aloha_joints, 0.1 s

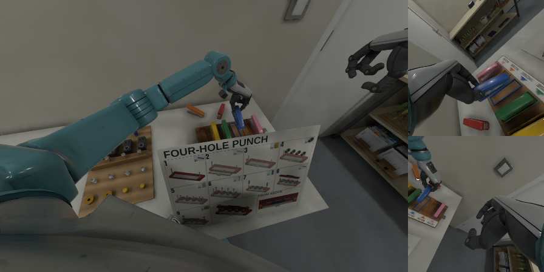R joints 87 42 -41 99 67 -98 23, 562 -231 341, 0 -1 -100, 94 34 -1, 19, tips 17 23 107, 17 70 108, 7 44 74. L joints 75 14 -56 67 67 -68 -17, 619 32 130, 0 0 -100, -54 84 0, 4, tips 16 -34 124, 15 -61 125, 6 -45 63. Torso joints 268. Base. Camera 154 24 533, 56 20 -80, 33 -94 0
[1.303, 0.253, -0.985, 1.175, 1.171, -1.180, -0.291, 0.04, 0.016, -0.034, 0.124, 0.015, -0.061, 0.125, 0.006, -0.045, 0.063, 1.514, 0.725, -0.722, 1.721, 1.164, -1.713, 0.406, 0.20, 0.017, 0.023, 0.107, 0.017, 0.070, 0.108, 0.007, 0.044, 0.074, 0.268, 0.000, 0.000, 0.000]

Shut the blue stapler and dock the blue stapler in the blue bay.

[1.304, 0.253, -0.984, 1.175, 1.172, -1.181, -0.291, 0.00, 0.018, -0.051, 0.118, 0.018, -0.044, 0.119, 0.006, -0.045, 0.063, 1.514, 0.725, -0.722, 1.722, 1.164, -1.713, 0.406, 0.19, 0.017, 0.023, 0.107, 0.017, 0.071, 0.108, 0.007, 0.044, 0.073, 0.268, 0.000, 0.000, 0.000]
